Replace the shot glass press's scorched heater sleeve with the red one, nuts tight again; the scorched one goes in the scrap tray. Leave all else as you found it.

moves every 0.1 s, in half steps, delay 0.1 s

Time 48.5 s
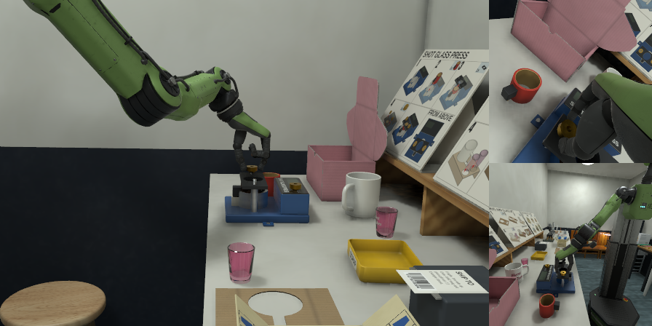C512 R512568573500600500597500526016t514526624i515569625m506543574r490540567e465520496

Rt502502500
Rt502502500
R500500500i500497500
Rt499500500i500496500
hold
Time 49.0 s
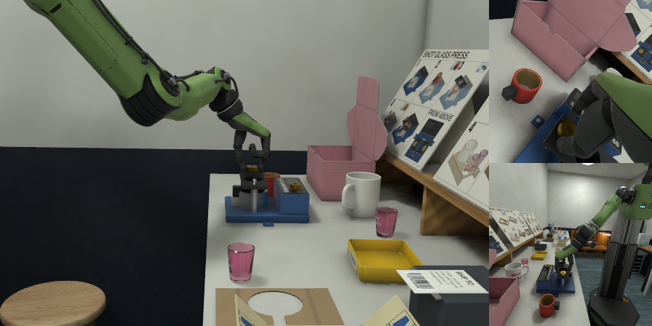C512 R512568574500600500597500526014t516526625i515567625m506543574r490540567e465520496

Ri500496500
Rt500505499i500497499r500500499
Rt501508498i501494498m500500497r500500497
hold
R500498500t501508499m500500497r500500497
Ri500494499m500500497r500500497
R500496500m500500497r500500497
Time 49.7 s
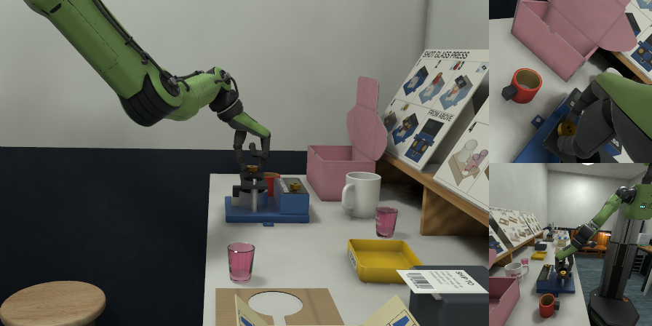C512 R512568574500600500597500526012t516527624i516566625m506543571r490540564e465520496

R500494500500502500500t500508498i500493499m500500497r500500497
R500490500m500500497r500500497
R500488500500502500500t500509498i501492498m500500497
R500486500t500511497i501490497m500500497r500501497
R500488500500502500500t500512497i502489497m500500497
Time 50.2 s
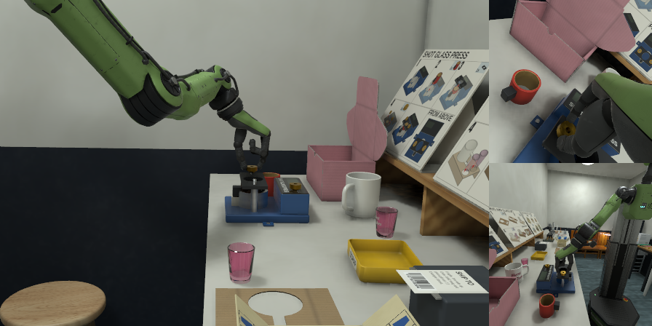C512 R512567574500600500597500524012t516527625i515565626m506544567r490540559e465520496

R499496498m500501498
R500500500t500505499r500501499
Rt500503499i500497499
Rt499494502i498506502m500499510r500499509
Rt499491503i498508503r500498509
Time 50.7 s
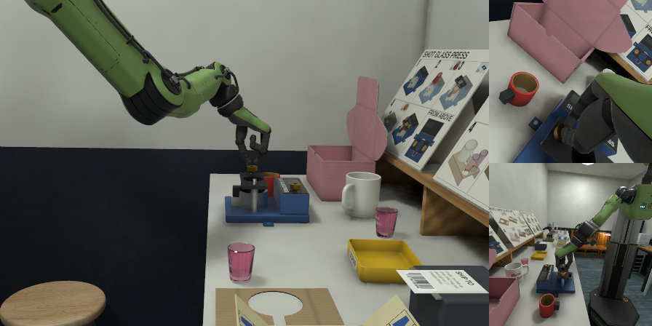C512 R512565574500600500597500524000t516540622i517554623m507544564r490542557e466520496

hold
Rt500490501i499509501r500500503
Rt500490500i499509500
Ri500508500
hold
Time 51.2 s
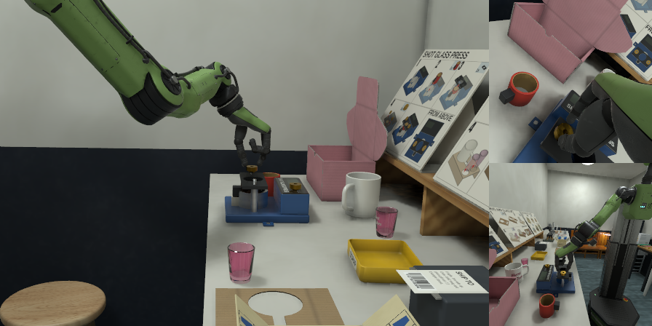C512 R512565574500600500597500524013t515527624i515566625m507543574r490540566e466520496

hold
hold
hold
R500506500500498500500
R499512498
R499512498500498500500
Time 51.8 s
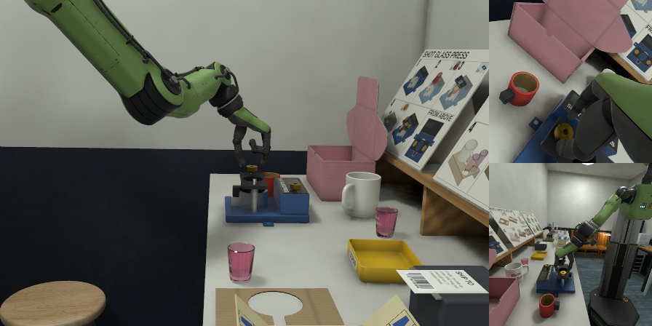C512 R512566574500600500597500524020t515522624i515571625m507543574r490540566e465520496

R499508498502498499500
R498504501
hold
hold
R504500485497498497500t501502500i500498500
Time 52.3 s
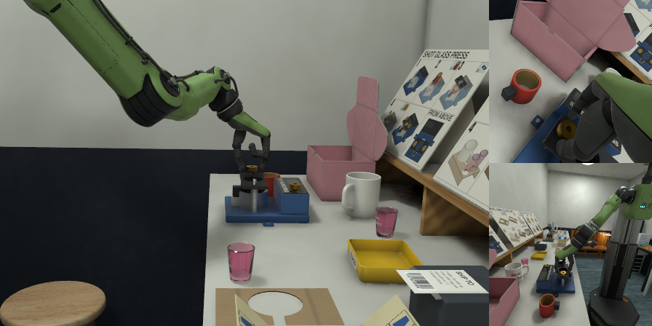C512 R512568573500600500597500525020t515522624i515571625m507543574r490540566e465520495

R505500469496498495500t500505499i500495499
R488500470t501515497i501485496m500500498r500500498
R471500485t500504499i500495499m499500500r500500499
R479500512502500504500t500497501i500504501m500500501r500500501
R493500536503500505500i500507502r500500501
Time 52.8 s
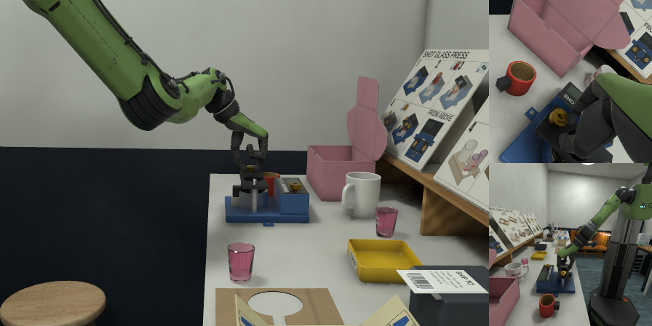C512 R510568568502600499597499526008t515532622i515565624m506543573r490540565e465521490

R486498551503500507500i500505501
R481498553504498509500
R513502542502498504500i502493499
R552500522501498497500i501494499
R548496489499500494500
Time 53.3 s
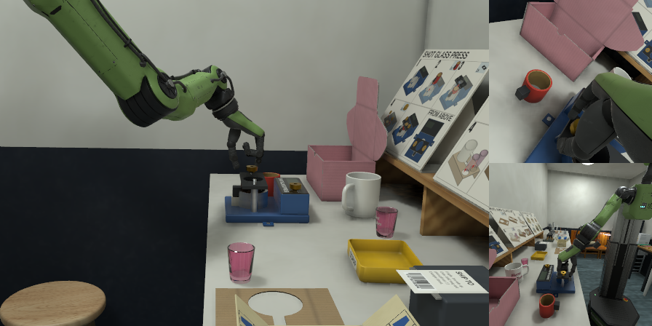C512 R511568579497600500596503526018t515525624i515571625m507543574r490540566e464519501

R516498464497500493500
R512500455497500493500
R519502456496500491500t492500500
R504504474497500497500t485501500
R482506490497500503500
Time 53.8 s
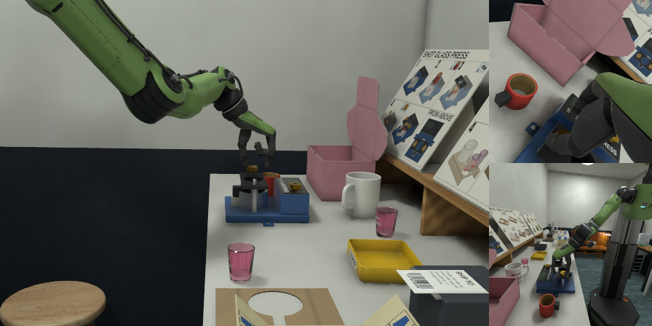C512 R516567573504600500596497526020t534521624i516570625m507543574r490540566e467519495

R479506498500500504500t476504499
R485502505502500504500t482506498
R489500510t491505498
R491500509t503501500
R495500504500498500500t507499501
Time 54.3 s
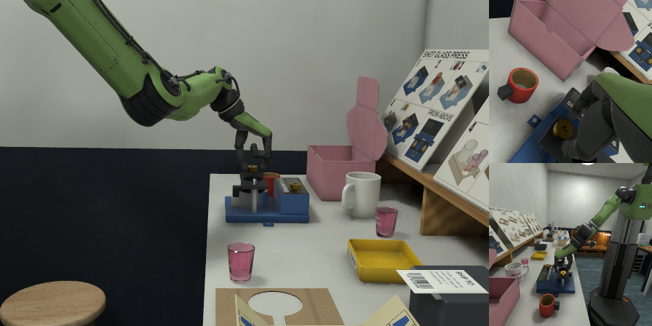C512 R513568573500600500597500525015t506526623i516569625m507543574r490540566e465520495

R498498501t508498501
hold
hold
R500500500t501504500i500497500
hold
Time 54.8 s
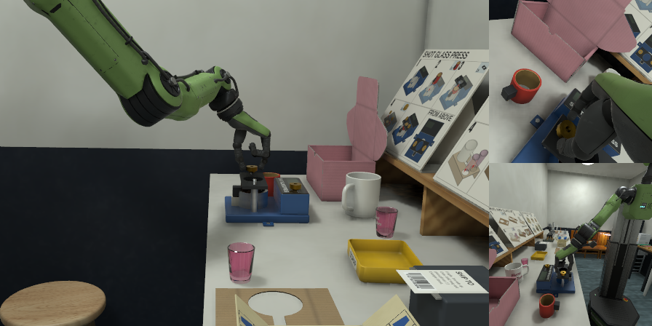C512 R512567573500600500597500526017t515524624i516569625m507543574r490540566e465520496

Rt500504500i500496500
Rt500499500i500496500
Rt499500500i500501500
Rt500505499i500497499m500500499
Rt501511498i501493498m500500497r500500497
R500500500t501514497i501488497
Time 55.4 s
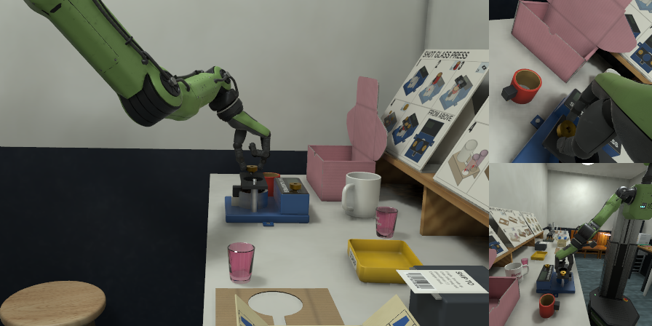C512 R512567573500600500596500526014t515526624i516567625m507543574r490540566e465520495

Rm500500497r500500497
R500498500t500513497i501488497m500500497r500500497
R500496500500502500500m500500497r500500497
R502494499t501514496m500500497
R500492500i502487496m500500497r500500497
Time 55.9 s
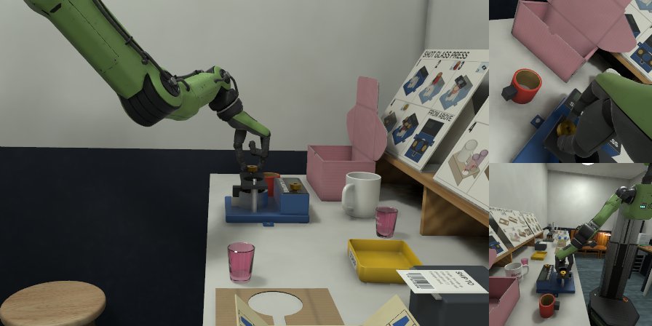C512 R512567573500600500597500525012t515528625i515565625m507543569r490540561e465520496

R500490500500502500500m500500497
R500486500t500514496m500500497r500501497
R500482500500502500500m500500497
R497490499500502500500t500512497i502490498
R500496500t501508498i501495499m500501498r500501499
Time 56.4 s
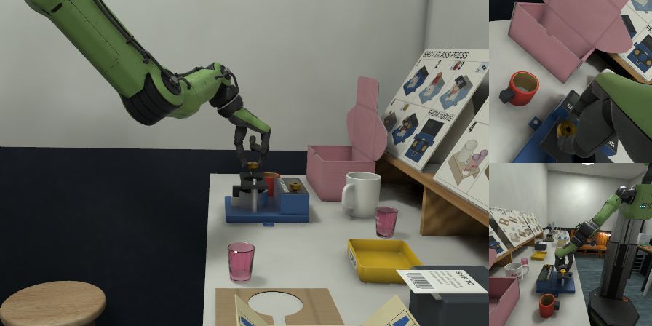C512 R512565573500600500597500524011t514528624i515565625m507544565r490541557e466520496

R500500500t501506499i500496499
Ri500495499m500501500r500501500
Rm500500501
Rm500500502r500500501
hold
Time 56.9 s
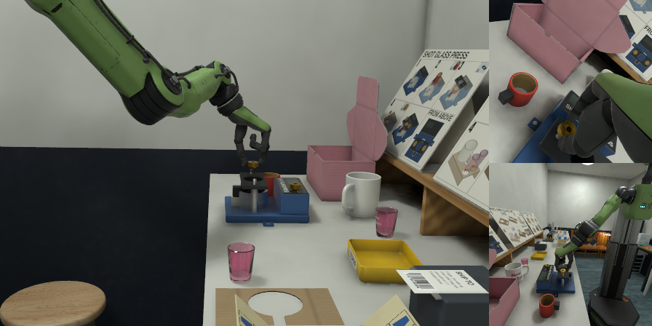C512 R512564573500600500597500524012t514528624i515566625m507544564r490542557e466519496

R507496501
R522490501501502497500
R545492501501506497500
R566502500499510498500
R580508501500510500500
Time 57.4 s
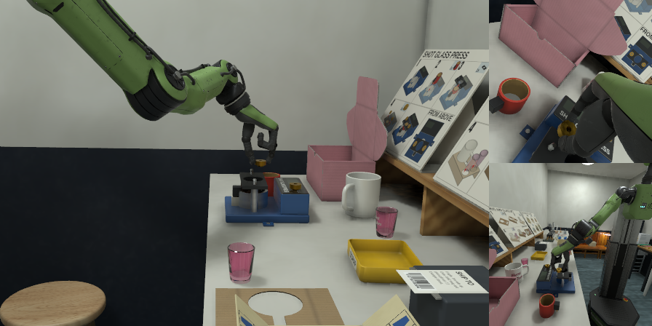C512 R521564574501600499598499519012t514528624i515566625m507544565r490542557e468516499

R578510501500508500500t502507498i501492498
R564514499t502508498i501491498m500500499
R543520498502500499500t502510497i502489497r500501499
R524526495502496499500t501511497i502488496m500501498
R510528498502492499500t501513497i502487496
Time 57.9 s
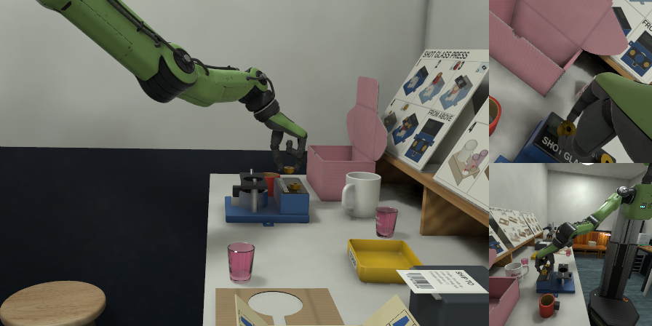C512 R536569574501600500599499517012t515528624i515565625m507545564r490543557e471510507

R502522499t501511497i501489497
R499510498500496500500t501507499i500494499r500500499
R499502498t502506499i501496499m500499501r499500500
Ri501495499
Rm500499502r500499501
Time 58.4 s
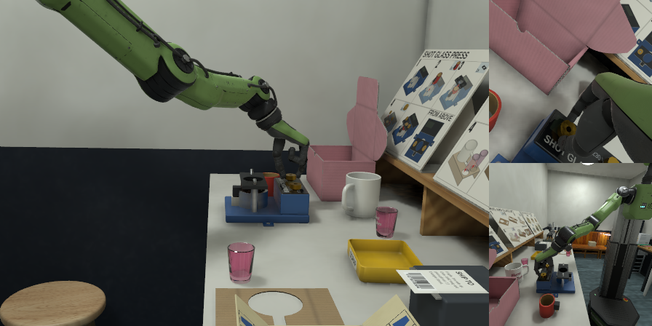C512 R536572574501600500598499520012t515528624i515566625m507545563r490543556e470510508

Rt501506499r500499501
R500500500t500504499i500496499
Rt500501500i500499500m500500499r500501500
Rt500499500i500501500r500501499
Rt500498500i500502500
Rt500497500i500503500
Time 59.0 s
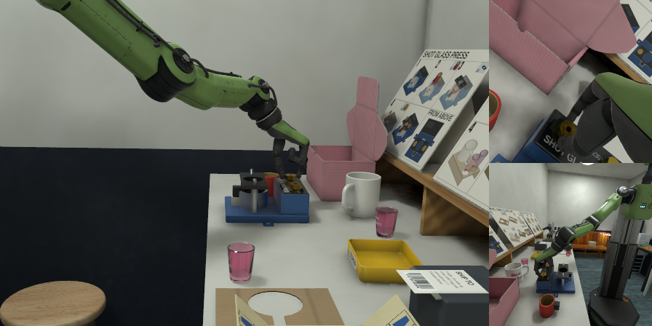C512 R536572574501600500598499520014t515527625i515567625m507544564r490543557e470510508

Rt500496500i500504500
Rt500494500i500506500m500499505r500498504
Rm500499507r500499505
Rm499499507r500499505
Rm499500506r500499505
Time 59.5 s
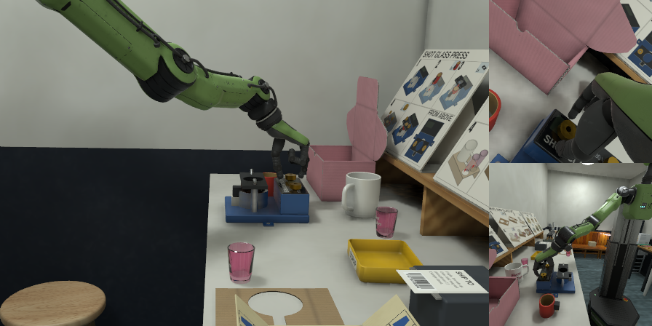C512 R536572574501600500598499520023t515520625i515573625m507543569r490542560e470510508

R500496500500502500500r500499505
R500480500500506500500r500499504
R499462498500512500500m500501501
R490450493501518502500
R479448488501522502500
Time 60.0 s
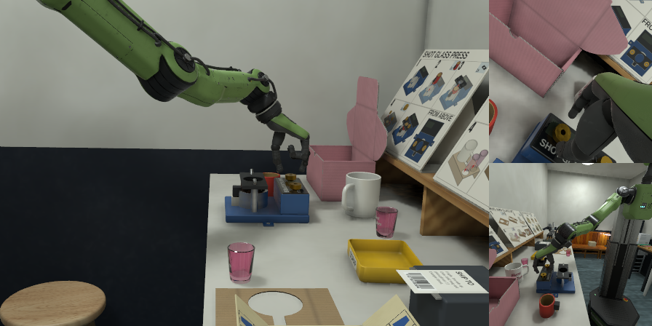C512 R535565573501600500599499512024t515520625i515574625m506543574r490541566e471510506

R458462475501522502500
R438484462498520501500
R429494456498518501500
R430496458500518500500
R442498465501514502500
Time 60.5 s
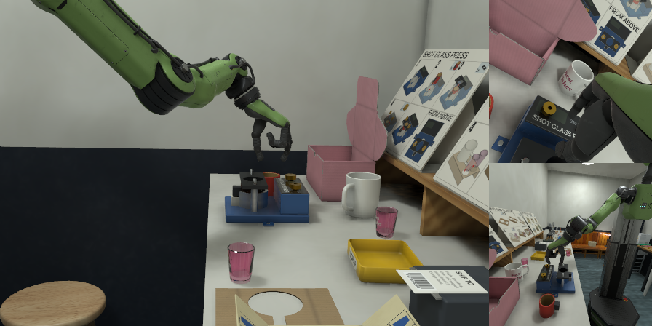C512 R520560564501600501600499494024t515520625i515574625m506544574r490541566e471516494

R456500476499510503500
R475502489
hold
hold
hold
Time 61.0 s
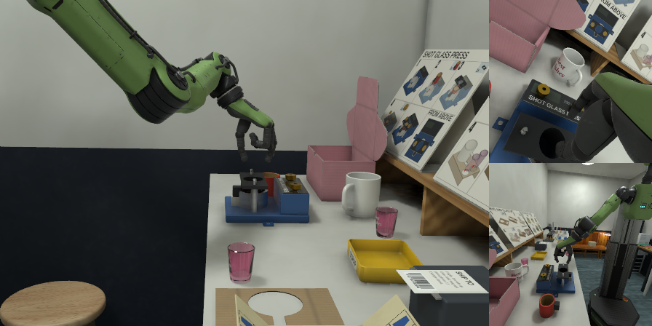C512 R514560561500600500599500489024t515520625i515574625m506544574r490541566e470518491

hold
Rt500496500i500505501m500500504
Rt500487501i502514502m499503521
Rt500476501i505524501m498524543
Rt500473499i505523499m498555546
Rt500480497i504517497m500554530
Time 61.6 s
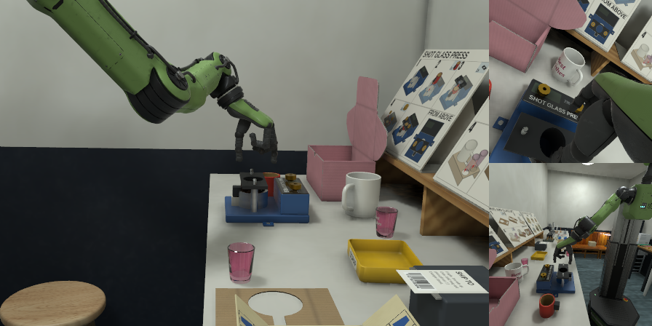C512 R514560561500600500599500489056t515503626i518594627m505553606r490541566e469518491

Ri505509497m502542509
hold
hold
hold
R497512499500496500500t500506501i500499500m500497500
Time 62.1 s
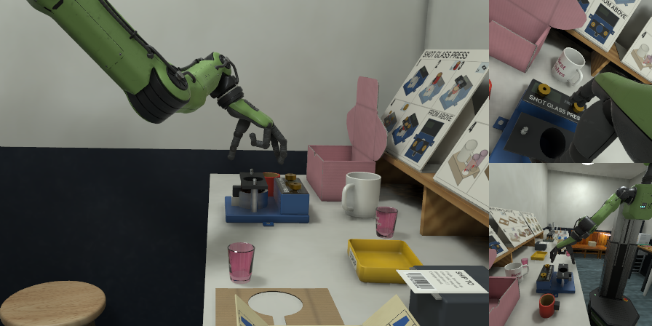C512 R514560561500600500599500489096t515488623i524602625m506606625r490541566e469518491

R495524498500490500500t500510502i500491500m500488500
R495534498500486500500m500488500
R496534500500486500500t500507501i500494499m500495500
R496534500500486500500t500504500m500496500
R497530499500488500500t500503500m500498500
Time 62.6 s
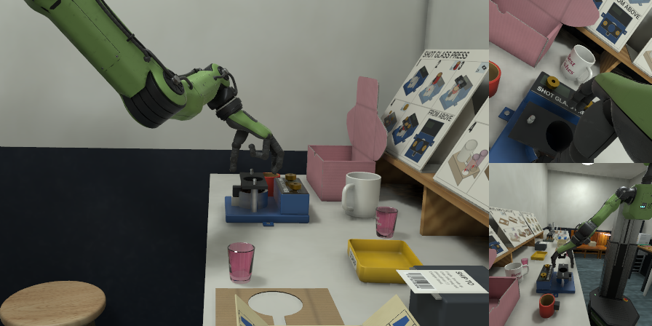C512 R513568560500600500600500501080t515499625i524593626m506595625r490541566e468520488

R497524499500490500500t500501500i500499500
R498518501500492500500t500506501i500496500m500496500r500500498
R500510500t500501500i500499500m500499500r501500500
R500504500t500507500i500498500m500496500r500500499
Rt500498499i500502500m500502500r500500501
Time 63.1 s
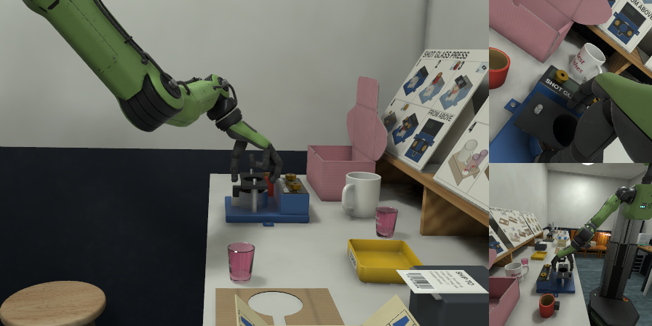C512 R513572560500600500600500506072t515503625i524590626m506591625r490540565e467521487

hold
Rt500501500i500497500m500496500
Rt500511500i500489500m500488500
hold
Rt500510500i500489500m500490500
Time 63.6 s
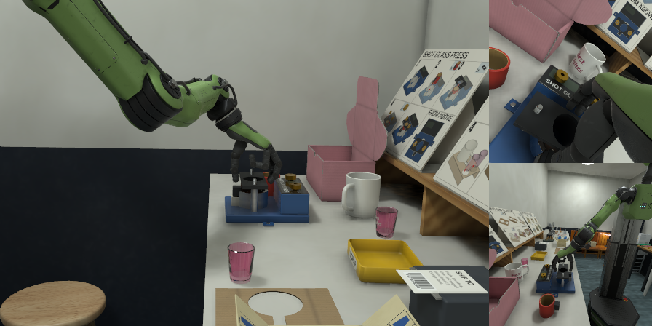C512 R513572560500600500600500506061t515509625i524585626m506584625r490541566e467521487

Rt500498500i500495500m501500500
Rt500503500i500499500m500498500
Rt501513499i500497500m500495499r500500498
Rt502522497i499493499m499490498r500500497
R500498500t502522497i499491499
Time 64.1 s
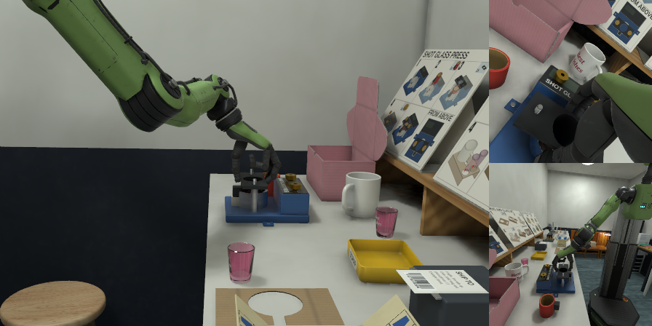C512 R513572560500600500600500506054t515512625i524581626m506581625r490541564e467521487

R498488501t501523496i499488498m500487497r500500497
R498476501499500498500r500500497
R500468500500500496500
R502466499498500496500r500501497
R509472500499506498500
